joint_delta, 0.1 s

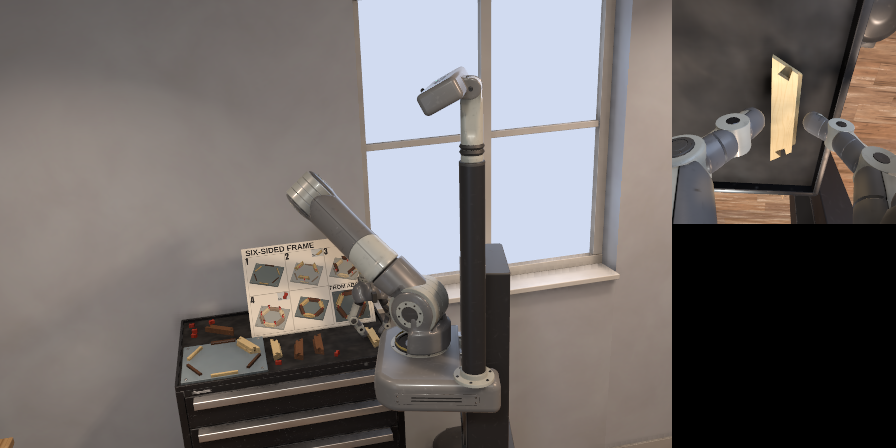R joints 20 48 -58 121 43 54 30, 223 -422 35, -2 -1 -100, -94 -35 2, 35, tips 0 -30 176, 30 124 157, 0 28 178, -30 122 160. Torso joints 892. Base. Camera 15 1476 1007, 15 -94 -30, -99 -13 -7

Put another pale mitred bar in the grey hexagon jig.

R505505507501512493496499t500499500i500500500m500500500r500504497
